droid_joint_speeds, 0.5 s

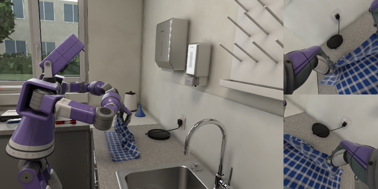R joints 84 22 -72 106 47 -99 75, 469 -1 1078, -12 0 -99, 99 -3 -12, 0, tips 32 48 122, 22 51 126, 5 40 120, -13 47 122. L joints 87 60 -75 119 56 -77 60, 467 204 1077, -6 -1 -100, -100 0 6, 0, tips 17 -39 125, 23 -52 126, 4 -50 126, -13 -47 122. Torso joints 522. Camera 220 -1231 1524, 28 94 -19, 96 -28 4

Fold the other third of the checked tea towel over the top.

[-0.19, 0.04, -0.06, 0.16, -0.01, -0.02, 0.13, 1.00, 0.000, 0.000, 0.000, 0.000, 0.000, 0.000, 0.000, 0.000, 0.000, 0.000, 0.000, 0.000, -0.13, 0.10, -0.13, 0.16, -0.05, 0.05, 0.13, 1.00, 0.000, 0.000, 0.000, 0.000, 0.000, 0.000, 0.000, 0.000, 0.000, 0.000, 0.000, 0.000, 0.000]
